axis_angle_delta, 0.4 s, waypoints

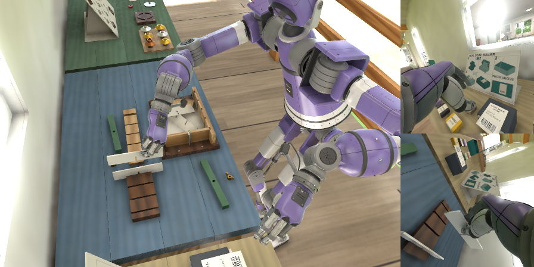R 638 112 156, 58 -7 -81, 13 99 1, 0, tips 15 39 124, 24 53 126, 7 54 125, -11 40 60. L 458 528 226, 56 0 -83, -58 -71 -39, 40, tips 15 -19 125, 23 -74 125, 6 -74 125, -10 -40 66. Base. Camera 749 875 946, -26 -68 -69, -93 37 0

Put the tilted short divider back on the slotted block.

right position: 0.2 0.1 -7.1; rotation: 0.74 0.67 0.04 2.4; thumb: 0.2 1.4 -0.5; index: -0.2 -0.7 -0.3; middle: -0.1 -0.5 -0.3; ring: 0.0 0.0 0.0
left gripper: 3.9; thumb: 0.0 0.0 0.0; ring: 0.0 0.0 0.0
base: 0.0 0.0 0.0
